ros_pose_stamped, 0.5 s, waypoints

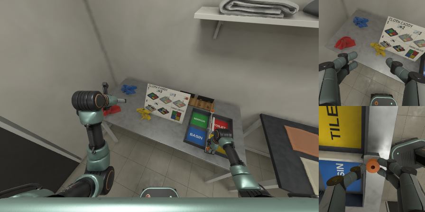R 418 -371 887, 0 0 -100, -96 27 0, 21, tips 0 -19 145, 12 20 147, -12 18 147. L 545 238 1271, 69 0 -72, 0 -100 0, 59, tips 0 39 146, 12 -38 147, -12 -38 147. Base. Head 0 49. Camera 132 -1 1700, 66 0 -75, 0 -100 0
right_pose: {position: {x: 0.4182, y: -0.3712, z: 0.8874}, orientation: {x: -0.606, y: 0.796, z: -0.001, w: 0.002}}
right_gripper: {position: 0.0210}
right_thumb: {thumb_x: 0.0000, thumb_y: -0.0192, thumb_z: 0.1454}
right_index: {index_x: 0.0115, index_y: 0.0196, index_z: 0.1466}
right_middle: {middle_x: -0.0115, middle_y: 0.0182, middle_z: 0.1466}
left_pose: {position: {x: 0.5449, y: 0.2378, z: 1.2715}, orientation: {x: -0.928, y: 0.001, z: -0.373, w: 0.000}}
left_gripper: {position: 0.0594}
left_thumb: {thumb_x: 0.0000, thumb_y: 0.0387, thumb_z: 0.1458}
left_index: {index_x: 0.0115, index_y: -0.0379, index_z: 0.1467}
left_middle: {middle_x: -0.0115, middle_y: -0.0379, middle_z: 0.1467}
base: {forward: 0.0000, left: 0.0000, turn_left: 0.000}
head: {pan: 0.000, tilt: 0.849}

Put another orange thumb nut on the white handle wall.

right_pose: {position: {x: 0.4183, y: -0.3706, z: 0.8826}, orientation: {x: -0.606, y: 0.796, z: -0.001, w: 0.002}}
right_gripper: {position: 0.0056}
right_thumb: {thumb_x: 0.0000, thumb_y: -0.0148, thumb_z: 0.1441}
right_index: {index_x: 0.0115, index_y: 0.0149, index_z: 0.1452}
right_middle: {middle_x: -0.0115, middle_y: 0.0153, middle_z: 0.1456}
left_pose: {position: {x: 0.5448, y: 0.2380, z: 1.2715}, orientation: {x: -0.928, y: 0.001, z: -0.372, w: 0.000}}
left_gripper: {position: 0.0601}
left_thumb: {thumb_x: 0.0000, thumb_y: 0.0382, thumb_z: 0.1458}
left_index: {index_x: 0.0115, index_y: -0.0382, index_z: 0.1467}
left_middle: {middle_x: -0.0115, middle_y: -0.0382, middle_z: 0.1467}
base: {forward: 0.0001, left: 0.0000, turn_left: 0.000}
